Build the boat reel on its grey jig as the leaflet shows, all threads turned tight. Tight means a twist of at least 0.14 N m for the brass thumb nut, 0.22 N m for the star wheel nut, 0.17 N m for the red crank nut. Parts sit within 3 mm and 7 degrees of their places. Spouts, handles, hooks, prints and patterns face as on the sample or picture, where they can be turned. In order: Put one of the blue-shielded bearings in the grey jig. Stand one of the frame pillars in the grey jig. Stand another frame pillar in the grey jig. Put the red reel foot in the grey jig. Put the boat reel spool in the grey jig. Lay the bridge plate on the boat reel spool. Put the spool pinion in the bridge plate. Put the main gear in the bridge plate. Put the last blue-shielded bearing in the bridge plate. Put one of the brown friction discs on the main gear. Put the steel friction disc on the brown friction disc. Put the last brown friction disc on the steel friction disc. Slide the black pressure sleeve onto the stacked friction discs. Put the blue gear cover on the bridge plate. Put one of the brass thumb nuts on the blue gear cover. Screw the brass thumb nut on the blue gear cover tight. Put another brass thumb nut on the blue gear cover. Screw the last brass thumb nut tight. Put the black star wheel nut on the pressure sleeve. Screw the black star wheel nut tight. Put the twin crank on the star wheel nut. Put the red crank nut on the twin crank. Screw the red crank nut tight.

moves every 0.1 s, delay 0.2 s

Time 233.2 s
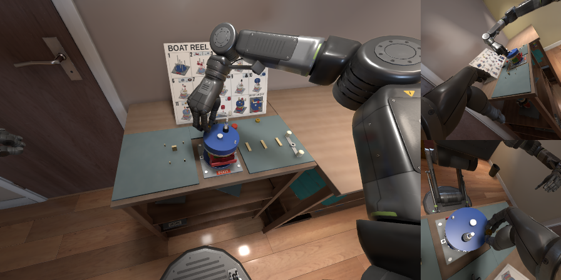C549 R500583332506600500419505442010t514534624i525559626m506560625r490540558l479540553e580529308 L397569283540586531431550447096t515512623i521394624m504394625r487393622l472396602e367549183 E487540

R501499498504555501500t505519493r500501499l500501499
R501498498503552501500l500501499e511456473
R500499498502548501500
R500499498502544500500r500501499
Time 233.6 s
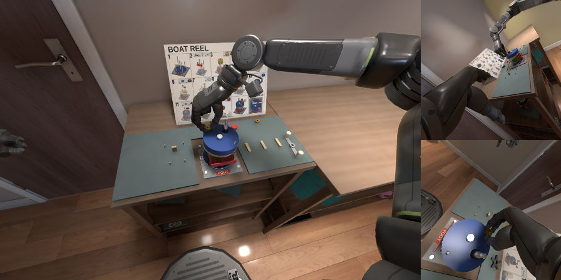C549 R500584332506600500400506504010t514534624i524559625m506559625r490541557l478541552e590519299 L397569284540586531431550447096t515512623i521394624m504394625r487393622l472396602e367549183 E487540

R500499498503541499500e466440471
R500499498502539499500
R500499498502537499500e450450471
R500499498502536500500e460469481
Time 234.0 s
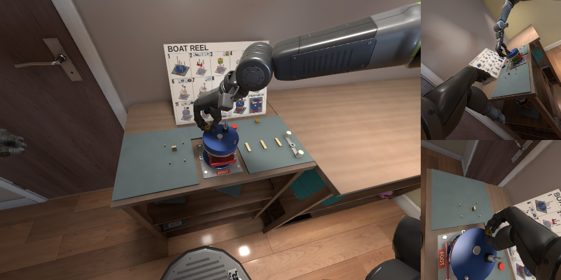C549 R500583331505600500422504563010t514534624i524559625m506559625r490542556l478542551e580497288 L397569284540587531431550447096t515512623i521394624m504394625r487393622l472396602e367549183 E487540

R500499498503540499500e471487495
R500499499503547499500e478503511
R500499499503553499500t507519493r499501500e477514522
R499499499503557499500e473523530
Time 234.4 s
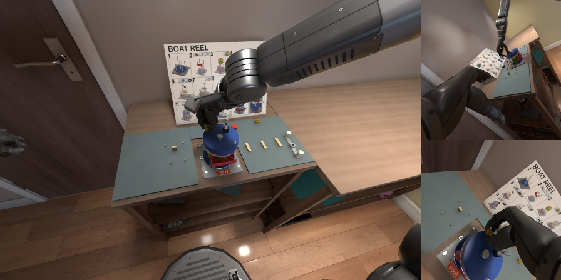C549 R500583331505600499465502594010t513535624i524559625m506560625r490542556l478542551e569490285 L397569284540586531431550447096t515512623i521394624m504394625r487393622l472396602e367549183 E487540

R499499499503559499500e463523528
R499499500503559499500e457524525
R499499500503559499500e461530526
R499499500503559499500e463532524
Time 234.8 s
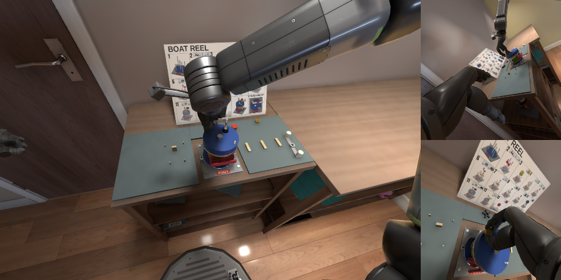C549 R500583332504600500539499592010t515535624i524559625m506560625r490543556l478542551e557498295 L397569284540587531431550447096t515512623i521394624m504394625r487393622l472396602e367549183 E487540

R500499500503559499500
R500499500502558499500
R500499500502554499500t503509497i499494498m500495498
R500499500501545499500t499500500i500499500m500499500e476514504
